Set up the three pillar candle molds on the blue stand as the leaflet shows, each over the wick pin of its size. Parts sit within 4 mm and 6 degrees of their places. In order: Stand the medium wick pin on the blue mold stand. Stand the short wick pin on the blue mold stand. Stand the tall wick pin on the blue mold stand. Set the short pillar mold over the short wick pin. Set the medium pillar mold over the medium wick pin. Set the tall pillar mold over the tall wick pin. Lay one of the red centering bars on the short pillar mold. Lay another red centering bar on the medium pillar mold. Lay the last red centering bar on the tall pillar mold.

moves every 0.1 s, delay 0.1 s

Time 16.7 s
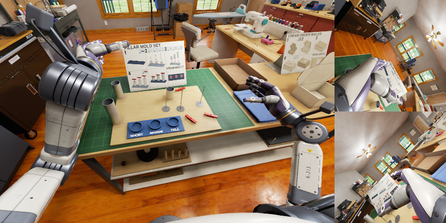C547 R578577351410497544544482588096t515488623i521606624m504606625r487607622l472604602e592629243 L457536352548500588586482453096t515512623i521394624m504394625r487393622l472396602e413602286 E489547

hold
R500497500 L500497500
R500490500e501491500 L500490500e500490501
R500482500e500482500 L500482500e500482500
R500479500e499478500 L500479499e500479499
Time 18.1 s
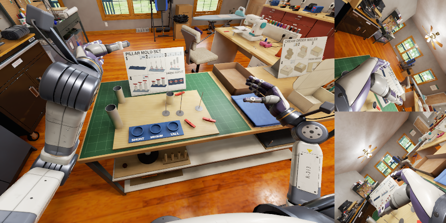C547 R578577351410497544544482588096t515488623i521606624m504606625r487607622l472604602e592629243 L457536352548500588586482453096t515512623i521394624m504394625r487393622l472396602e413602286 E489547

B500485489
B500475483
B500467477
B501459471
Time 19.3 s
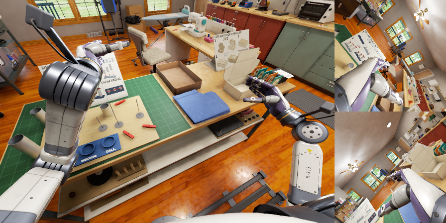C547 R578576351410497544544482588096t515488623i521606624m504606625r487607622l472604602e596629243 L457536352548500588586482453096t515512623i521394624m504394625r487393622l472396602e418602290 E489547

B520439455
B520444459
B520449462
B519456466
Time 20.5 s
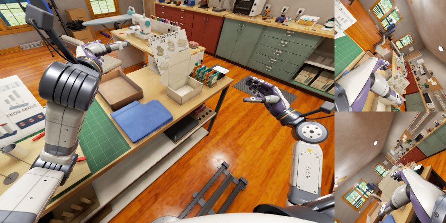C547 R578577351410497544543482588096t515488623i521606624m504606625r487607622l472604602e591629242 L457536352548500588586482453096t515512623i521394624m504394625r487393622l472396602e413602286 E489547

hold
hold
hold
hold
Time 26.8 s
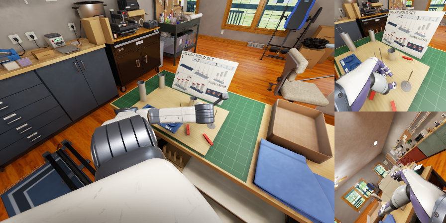C544 R637578182521497598596482479096t515488623i521606624m504606625r487607622l472604602e535630142 L549624371550584523542500409009t515470625i515437625m506457575r490459566l478461559e456604346 E565544

hold
L509503502
L516507505
L520510507e518506501
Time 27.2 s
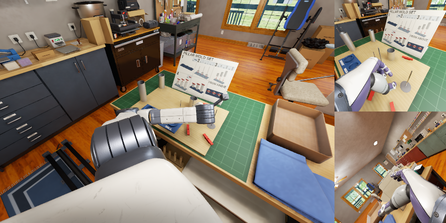C544 R637578182521497598596482479096t515488623i521606624m504606625r487607622l472604602e536630142 L551625372550584523543500409009t515470625i515437625m506457575r490459566l478461559e457605346 E565544

L522511507
L522511507
L521510507
L517508506
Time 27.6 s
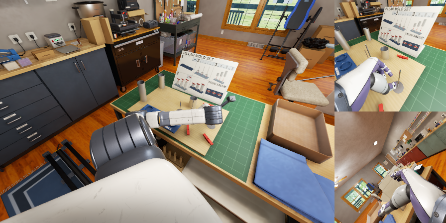C544 R637578182521497598596482479096t515488623i521606624m504606625r487607622l472604602e535630142 L562630375549584523543500410009t515470625i515437625m506457575r490459566l478461559e468609345 E565544

L513506505
L508503503
L502501500
hold
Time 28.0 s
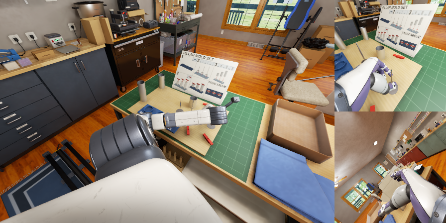C544 R637578182521497598596482479096t515488623i521606624m504606625r487607622l472604602e535630142 L565632376550584523543500409009t515470625i515437625m506457575r490459566l478461559e471611344 E565544

hold
L499500501t500494500i500503501
hold
L499500500t499494499i500504500
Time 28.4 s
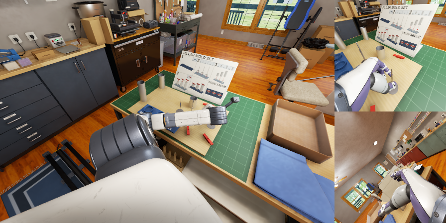C544 R637578182521497598596482479096t515488623i521606624m504606625r487607622l472604602e535630142 L565632377550584524543500410004t515466625i515439626m506457575r490459566l478461559e471611344 E565544

Lt500494500i501507500
Lt500495500
Lt500496500i501506500
Li501505499
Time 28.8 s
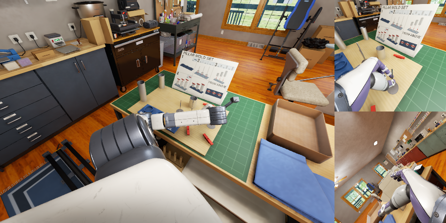C544 R637578182521497598596482479096t515488623i521606624m504606625r487607622l472604602e535630142 L565632377550584523543500410000t515462625i516444626m506457575r490459566l478461559e471611344 E565544

Lt500495498i501506498m500500498r500500498l500500499
Lm500500497r500500497l501500498
Lt501493498i501506498m500500497l501500497
Lm500500497r500500497
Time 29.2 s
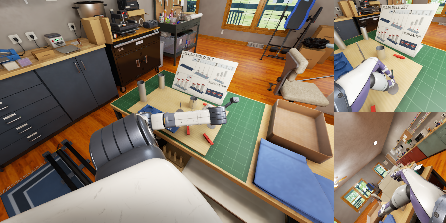C544 R637578182521497598596482479096t515488623i521606624m504606625r487607622l472604602e535630142 L565632377550584523543500410000t515461625i517446626m506457571r490459563l479461556e471611344 E565544

Lm500500497l500499498
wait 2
L499498500
L498495501
L493490502
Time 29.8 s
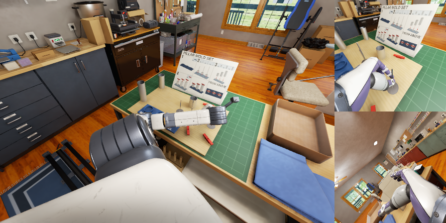C544 R637578182521497598596482479096t515488623i521606624m504606625r487607622l472604602e535630142 L565631377550584523543500410000t515461625i517446626m506457569r490459562l479460555e471610344 E565544

L486486503
L477484504500498501500e481486508
L470484504499497501500e475483508
L461485504499496500500e467482505
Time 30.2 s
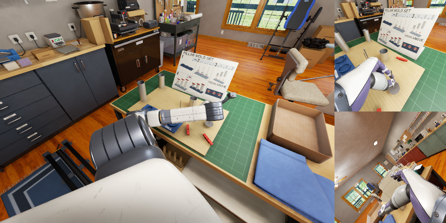C544 R637578182521497598596482479096t515488623i521606624m504606625r487607622l472604602e535630142 L557625378549584524544500410000t515461625i517446626m506457569r490459562l479460555e463605347 E565544

L454488504500494500500e460481501
L450492503500493500500e456480496
L449497502500492500500
L449501503500492500500
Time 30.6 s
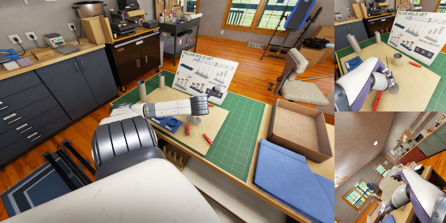C544 R637577182521497598596482479096t515488623i521606624m504606625r487607622l472604602e535630142 L537621379547584528552500415000t515461625i517446626m506457569r490459562l479460555e444597345 E565544

L449503505500492500500
L449503509500492501500
L450502513500492501500e466501467
L451502517500492500500e470500468
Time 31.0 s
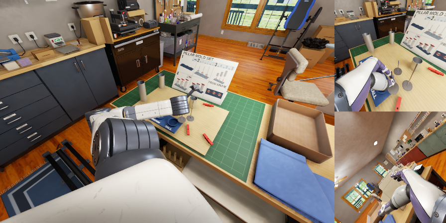C544 R637578182521497598596482479096t515488623i521606624m504606625r487607622l472604602e535630142 L514622383543584533562499421000t515461625i517446626m506457569r490459562l479460555e427598331 E565544

L453502520501493500500e475501468
L459503520501494501500e481501473
L465504518500495501500e486499480
L473505514500497500500e490499485
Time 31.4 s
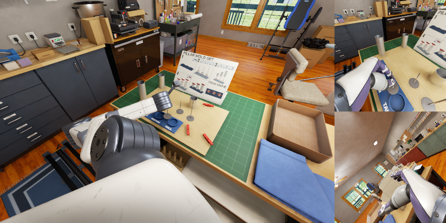C544 R637578182521497598596482479096t515488623i521606624m504606625r487607622l472604602e535631142 L494623391539584537569500427000t515461625i517446626m506457569r490459562l479460555e418598319 E565544

L481504511e493500488
L489503507501499500500t502494498i500506498m500499499r500499499e497500494
L494504503
hold
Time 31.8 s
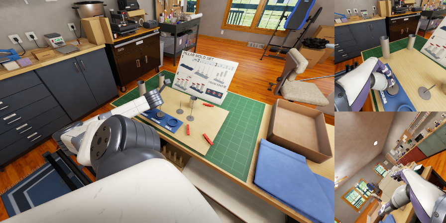C544 R637577182521497598596482479096t515488623i521606624m504606625r487607622l472604602e535630142 L487625395539584538570500429000t515460625i516446626m506456568r490459561l479460555e416598315 E565544

hold
hold
L499496500
L498494499
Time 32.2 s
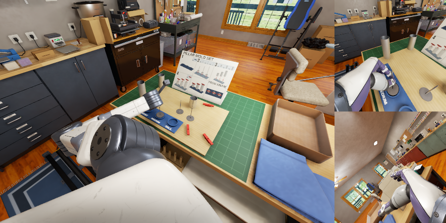C544 R637577182521497598596482479096t515488623i521606624m504606625r487607622l472604602e535630142 L486625395538584539571500429000t515461624i516446626m506456568r490458561l479460555e416598315 E565544

L499499499
L500506499
L500509500
L500508500
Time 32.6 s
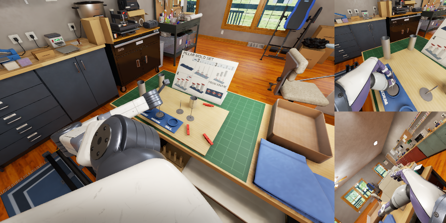C544 R637577182521497598596482479096t515488623i521606624m504606625r487607622l472604602e535630142 L486625395538584539571500429000t515461624i516446626m506456568r490458561l479460555e416598314 E565544

L500505500
hold
hold
Lt501496499i500504499
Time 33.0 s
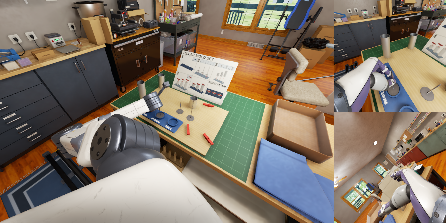C544 R637577182521497598596482479096t515488623i521606624m504606625r487607622l472604602e535630142 L486627395538584539571500429000t515461624i516446626m506456568r490458561l479460555e416599314 E565544

Lt500499500i500501500
Lt500501500i500499500
Lt500503500i500497500
Lt500505500i499495500
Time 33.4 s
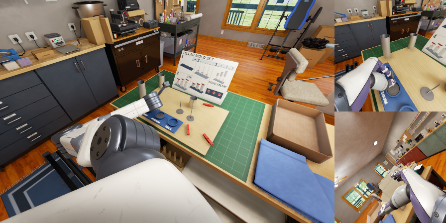C544 R637577182521497598596482479096t515488623i521606624m504606625r487607622l472604602e535630142 L486627395538584539571500429000t515462625i516444626m506456568r490458561l479460555e416599314 E565544

Lt500509499i499491499m500500502r500500502l500500502
Li499493499
Lt500504500m500500502
Lm500500502r499500502l500500502
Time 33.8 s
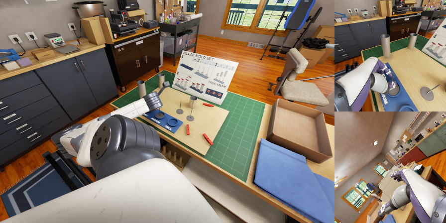C544 R637577182521497598596482479096t515488623i521606624m504606625r487607622l472604602e535630142 L486627395538584539571500429009t515470624i515437625m506456570r490459563l479460557e416599314 E565544

Lm500500502
L499500499m500500502r500500502
L494495495m500500502r500501501l500501501e499504491
L491491490r500501501e500510484
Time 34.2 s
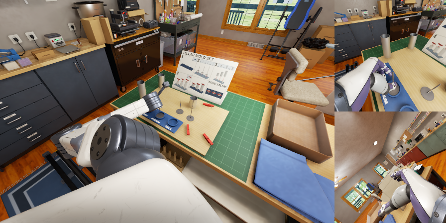C544 R637577182521497598596482479096t515488623i521606624m504606625r487607622l472604602e535630142 L485627395538584538571500429010t515470625i515436625m506456572r490459565l478460559e415599314 E565544

L500494485501498499500r500501501e503512487
L513500481502496498500m500501501e507511496
L529506482503495498500l501500500
L540510486503493497500
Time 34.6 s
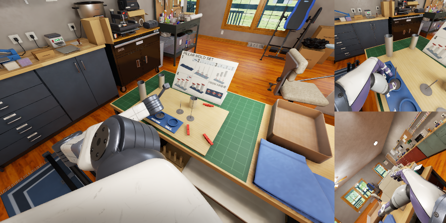C544 R637578182521497598596482479096t515488623i521606624m504606625r487607622l472604602e535630143 L488626388538582542573500432009t515470625i515436625m506456574r490460566l478461559e417604309 E565544

L544508499504492496500e537521530
L541505511504492496500e539516533
L531504517503494498500e533510526
L519503517501497499500e522505517
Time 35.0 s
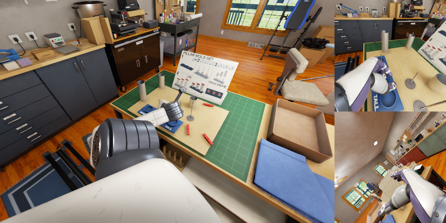C544 R637577182521497598596482479096t515488623i521606624m504606625r487607622l472604602e535630142 L506628389537578551581500441009t515470625i515436625m507457574r490460566l479461559e431612320 E565544

L509502510e510502508
L503501503500500499500
L500500500
hold
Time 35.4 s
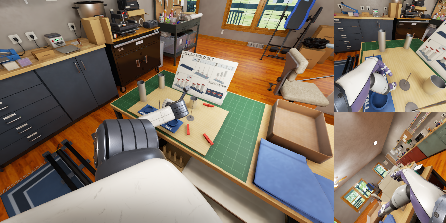C544 R637578182521497598596482479096t515488623i521606624m504606625r487607622l472604602e535630142 L509629393537577552582500443009t515470625i515436625m507457574r490460566l479461559e438613325 E565544

L501500501
L505503507
L509507513
L511509516
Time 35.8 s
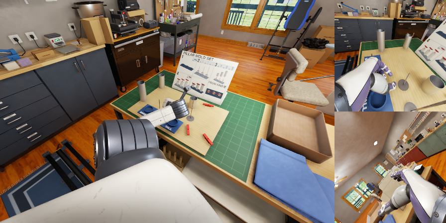C544 R637578182521497598596482479096t515488623i521606624m504606625r487607622l472604602e535630142 L511630395537577552582500443009t515470625i515436625m507457574r490460566l479461559e439614326 E565544

L512510518e513500511
L513510519e513499512
L513509519
L511507515
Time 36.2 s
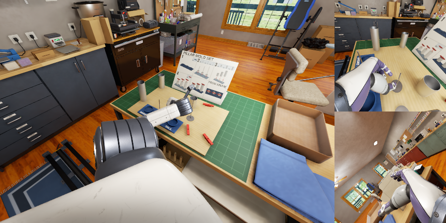C544 R637577182521497598596482479096t515488623i521606624m504606625r487607622l472604602e535630142 L517635404537577552582500443009t515470625i515436625m507457574r490460566l479461559e446614331 E565544

L508505511
L504503506
hold
L500500500
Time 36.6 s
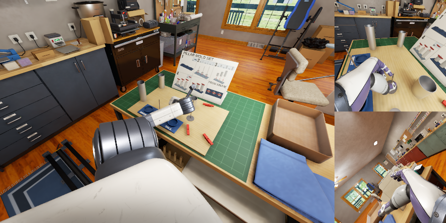C544 R637577182521497598596482479096t515488623i521606624m504606625r487607622l472604602e535630142 L519636407537577552582500443009t515470625i515436625m507457574r490460566l479461559e449614332 E565544

hold
Lt500494500i501504500
hold
Lt500494500i500504500
Lt500495500i500504500
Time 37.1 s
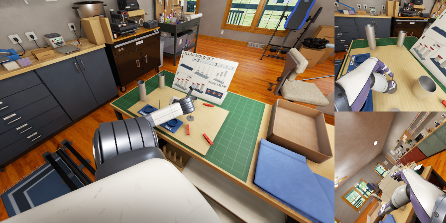C544 R637577182521497598596482479096t515488623i521606624m504606625r487607622l472604602e535630142 L519636407537577552582500443002t515465625i516439625m507457574r490460566l479461559e449614332 E565544

Lt500495500i500504500
Lt500495499i501504500
Lt500494499i501504500
Lt499497500i500504500
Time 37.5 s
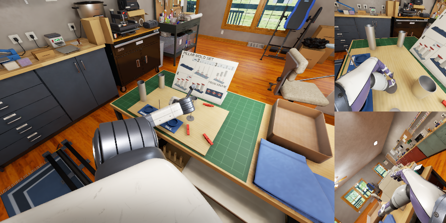C544 R637577182521497598596482479096t515488623i521606624m504606625r487607622l472604602e535630142 L519636407537577552582500443000t515460624i516443625m506457574r490460566l479461559e449614332 E565544

Lt500498499i500502499
Lt500496498i500504498m500500498r500500498l500500498
Lt501493498i501504499m500500497r500500497
Li501505499m500500497l500500497
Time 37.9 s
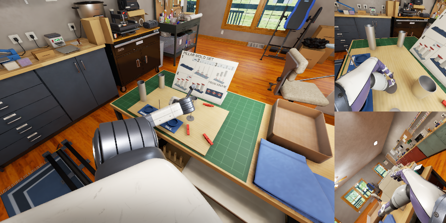C544 R637577182521497598596482479096t515488623i521606624m504606625r487607622l472604602e535630142 L519636407537577552582500443000t515460624i516444625m507457573r490460565l479461558e449614332 E565544

Lm500500497r500500497
Lm500500497r500499498l500499498
hold
hold
L500497500
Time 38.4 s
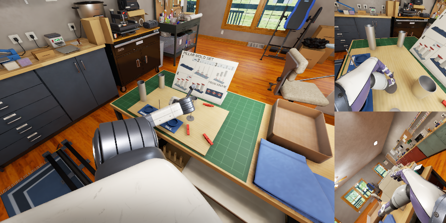C544 R637577182521497598596482479096t515488623i521606624m504606625r487607622l472604602e535630142 L519636407537577552582500443000t515459625i516444626m507457569r490459561l478460555e449614332 E565544

L499493500
L497485500
L494477500e494491506
L489468501501501500500e490487507
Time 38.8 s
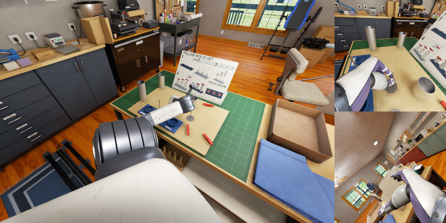C544 R637577182521497598596482479096t515488623i521606624m504606625r487607622l472604602e535630142 L518633407537577552582500443000t515459625i516444626m507457569r490459561l478460555e448614333 E565544

L485463501500503500500e486487505
L478461501500504500500e482488501
L471464502500503500500e479490495
L465474502500504500500e476494486
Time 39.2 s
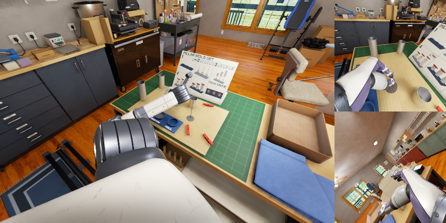C544 R637578182521497598596482479096t515488623i521606624m504606625r487607622l472604602e535630142 L510616407539577551579500439000t515459625i516444626m507457569r490459561l478460555e440607334 E565544

L461486502500504500500e474499478
L457499503500504500500e473504469
L454510503501504501500e473506462
L454519503501504501500e475506459
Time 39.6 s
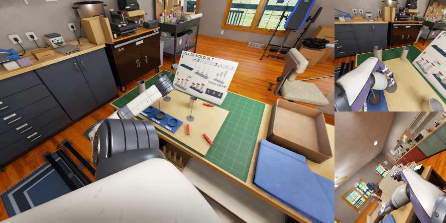C544 R637578182521497598596482479096t515488623i521606624m504606625r487607622l472604602e535630142 L493612408542577548575500434000t515459625i516444626m507457569r490459561l478460555e428608321 E565544

L455524502500504500500e478504460
L459526502500503500500e482502463
L465525502501502500500e487500470
L472523502e490500477
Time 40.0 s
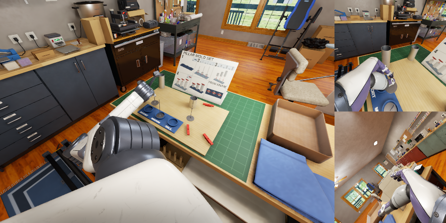C544 R637577182521497598596482479096t515488623i521606624m504606625r487607622l472604602e535630142 L474622409545577546571500430000t515459625i516444626m507457569r490459561l478460555e420609305 E565544

L480519501500501500500
L489513500
L495507500
L499503500
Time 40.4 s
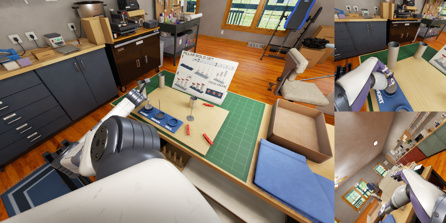C544 R637577182521497598596482479096t515488623i521606624m504606625r487607622l472604602e535630142 L467629410545577545570500429000t515459625i516444626m507457569r490459561l478460555e418609301 E565544

hold
hold
L500500499
L500501497
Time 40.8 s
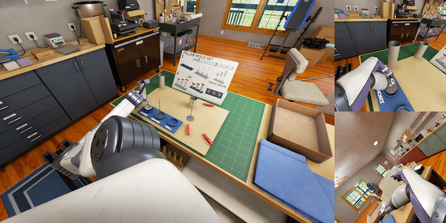C544 R637577182521497598596482479096t515488623i521606624m504606625r487607622l472604602e535630142 L466630410545577545571500429000t515459625i516444626m507457569r490459561l478460555e418609300 E565544

L500505497
L501508499
L500509500
L500508500
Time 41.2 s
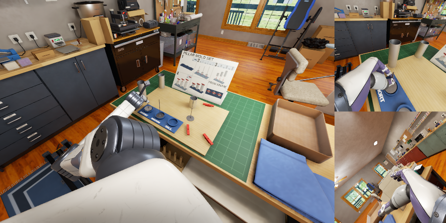C544 R637577182521497598596482479096t515488623i521606624m504606625r487607622l472604602e535630142 L466632409545577545571500429000t515459625i516444626m507457569r490459561l478460555e419611299 E565544

L500505500
hold
L500500500
hold
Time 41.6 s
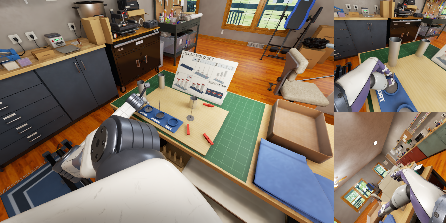C544 R637577182521497598596482479096t515488623i521606624m504606625r487607622l472604602e535630142 L466634409545577545571500429000t515459625i516444626m507457569r490459561l478460555e420611299 E565544

Lt501496499i500504499r500500499
Lt500499500i500501500r500500499
Lt500501500i500499500r500500501
Lt500503500i500497500r500500501
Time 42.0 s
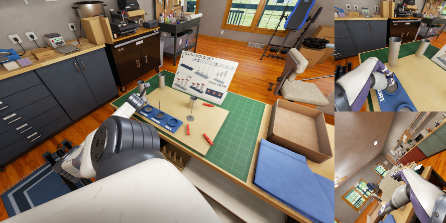C544 R637577182521497598596482479096t515488623i521606624m504606625r487607622l472604602e535630142 L466634409545577545571500429000t515460625i516443626m507457568r490459561l478460555e420611299 E565544

Lt500505500i500495500
Lt500511499i499491499m500500502r500500502l500500502
Lt500509500i499495500
Lt500506500m500500502r500500502
